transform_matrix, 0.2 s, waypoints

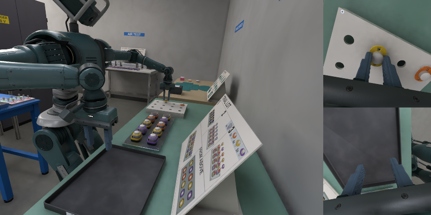R 282 -395 131, 2 11 -99, -98 21 0, 50. L 484 419 68, 0 1 -100, 100 3 0, 22. Base. Camera 468 -856 414, -1 95 -31, 100 3 7
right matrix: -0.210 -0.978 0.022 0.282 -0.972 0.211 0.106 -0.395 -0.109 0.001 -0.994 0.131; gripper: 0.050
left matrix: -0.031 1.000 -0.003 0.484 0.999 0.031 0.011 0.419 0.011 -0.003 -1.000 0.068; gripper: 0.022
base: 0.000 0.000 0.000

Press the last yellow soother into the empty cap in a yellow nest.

right matrix: -0.210 -0.978 0.022 0.282 -0.972 0.211 0.107 -0.395 -0.109 0.001 -0.994 0.131
left matrix: -0.016 1.000 -0.005 0.487 1.000 0.016 0.005 0.367 0.006 -0.005 -1.000 0.111; gripper: 0.012
base: 0.000 0.000 0.001
